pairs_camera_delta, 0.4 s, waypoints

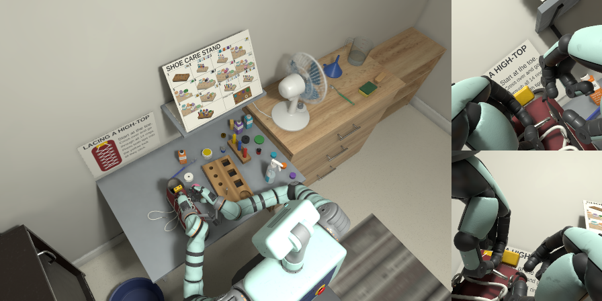R -154 189 1487, -92 2 40, -22 -86 -47, 7, tips 15 26 91, 15 53 92, 6 37 62. L -183 207 1477, -20 -2 98, 50 86 12, 0, tips 15 -31 91, 16 -44 92, 5 -37 54. Base. Camera 1505, 3 -55 -83

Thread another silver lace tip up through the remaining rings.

R: position x=-3 y=+0 z=+2 rotation rx=-1.2 ry=+0.7 rz=-0.4 grip=+1 thumb thumb_x=+0 thumb_y=-1 thumb_z=+0 index index_x=+0 index_y=+0 index_z=+0 middle middle_x=+0 middle_y=+0 middle_z=+0 | L: position x=+4 y=-3 z=+3 rotation rx=+3.7 ry=-2.8 rz=+4.0 thumb thumb_x=+0 thumb_y=-4 thumb_z=-2 index index_x=+1 index_y=+3 index_z=-3 middle middle_x=+0 middle_y=+0 middle_z=+0
